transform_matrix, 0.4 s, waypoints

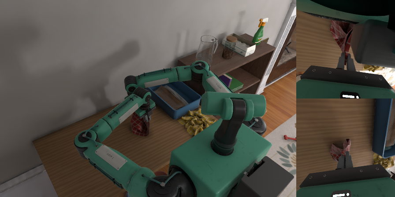R 665 -87 150, 0 -22 -97, 0 -97 22, 3. L 555 -77 150, -1 -23 -97, -1 -97 23, 8. Base. Camera -177 554 1158, 57 -49 -66, -62 -78 4
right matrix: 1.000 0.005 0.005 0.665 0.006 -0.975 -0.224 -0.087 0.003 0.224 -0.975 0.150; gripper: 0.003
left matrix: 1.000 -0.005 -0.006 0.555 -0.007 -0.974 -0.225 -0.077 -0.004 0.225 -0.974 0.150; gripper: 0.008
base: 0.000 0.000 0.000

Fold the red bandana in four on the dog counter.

right matrix: 1.000 0.003 0.007 0.682 0.005 -0.964 -0.265 -0.076 0.006 0.265 -0.964 0.137; gripper: 0.000
left matrix: 1.000 -0.006 -0.005 0.571 -0.007 -0.965 -0.260 -0.068 -0.003 0.260 -0.966 0.136; gripper: 0.004
